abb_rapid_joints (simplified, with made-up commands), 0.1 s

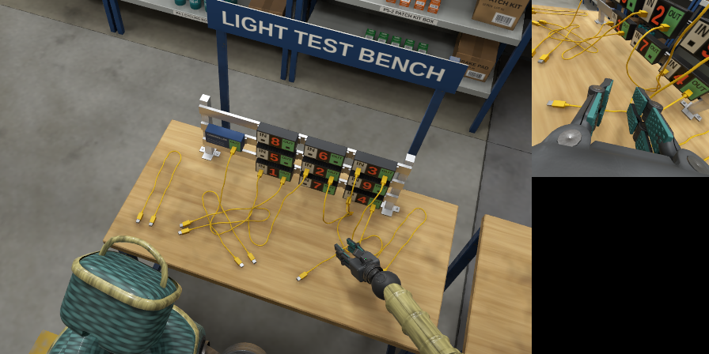R joints 115 96 32 115 -43 -8 111, 604 -492 957, 70 47 -54, 55 -83 0, 36. Torso joints 821. Base. Camera -191 -264 2591, 54 4 -84, 11 -99 3
MoveAbsJ [114.7,96.0,31.6,114.7,-43.4,-8.3,110.7], v10, fine, tool0;
g_MoveTo 35.9;
Set_torso [820.8];
Set_base [0.0,0.0,0.0];

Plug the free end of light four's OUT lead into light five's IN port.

MoveAbsJ [116.8,95.4,30.0,113.5,-40.7,-12.9,106.0], v100, fine, tool0;
